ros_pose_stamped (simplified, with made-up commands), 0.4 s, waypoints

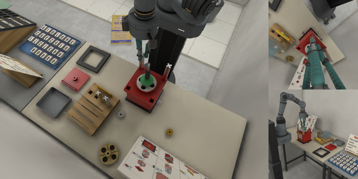R 401 20 249, 0 1 -100, -100 1 0, 21. Base. Camera 755 191 754, -35 -21 -91, -50 86 -1
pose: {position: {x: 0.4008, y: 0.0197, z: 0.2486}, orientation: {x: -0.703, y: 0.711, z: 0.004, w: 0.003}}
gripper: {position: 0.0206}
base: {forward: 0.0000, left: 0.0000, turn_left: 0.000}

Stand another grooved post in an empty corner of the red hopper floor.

pose: {position: {x: 0.4007, y: 0.0199, z: 0.2478}, orientation: {x: -0.703, y: 0.711, z: 0.005, w: 0.003}}
gripper: {position: 0.0317}
base: {forward: 0.0000, left: 0.0008, turn_left: 0.000}
